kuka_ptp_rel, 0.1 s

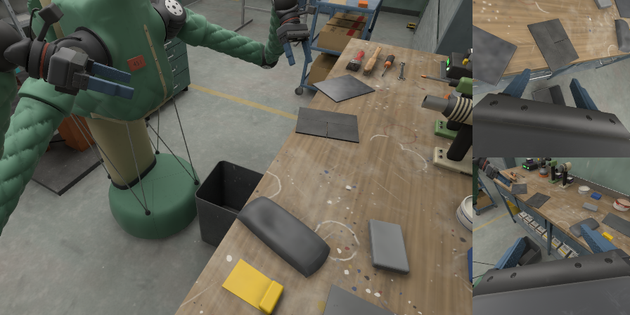R joints 22 60 32 140 -79 85 -4, 487 -378 1150, 66 61 -45, 74 -63 23, 110. L joints 49 44 -21 131 -112 97 36, 674 215 1007, 55 -40 -73, -43 -89 17, 79. Torso joints 493. Camera 916 -713 1432, -33 64 -69, 88 48 1

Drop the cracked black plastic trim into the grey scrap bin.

R: PTP_REL {A1 0.00, A2 0.00, A3 0.05, A4 0.05, A5 0.01, A6 0.02, A7 0.04}
L: PTP_REL {A1 3.18, A2 -0.35, A3 -4.68, A4 -2.56, A5 -0.72, A6 0.27, A7 1.62}
L: GRIP(73.0)
